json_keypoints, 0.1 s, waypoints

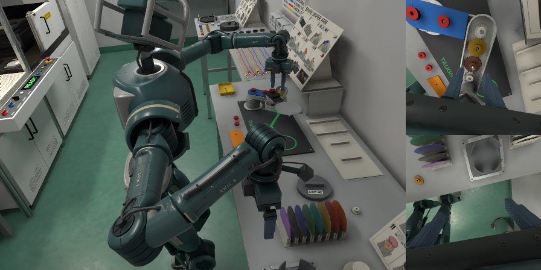R 284 -445 263, 1 0 -100, -1 -100 0, 110. L 537 287 186, 0 -1 -100, 82 -57 0, 34. Base. Camera 157 -886 837, 2 80 -60, 99 -8 -9
{"right": {"points": [283.7, -444.7, 383.4, 284.8, -379.6, 263.4, 283.9, -509.6, 263.3]}, "left": {"points": [537.5, 288.5, 305.6, 559.4, 271.7, 185.7, 515.0, 302.6, 185.5]}, "base": [0.0, 0.0, 0.000]}

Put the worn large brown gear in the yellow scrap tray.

{"right": {"points": [283.4, -443.8, 382.4, 283.4, -378.8, 262.4, 283.4, -508.8, 262.4]}, "left": {"points": [537.3, 288.3, 301.6, 559.4, 271.7, 181.7, 514.9, 302.6, 181.4]}, "base": [-0.5, -0.3, -0.001]}
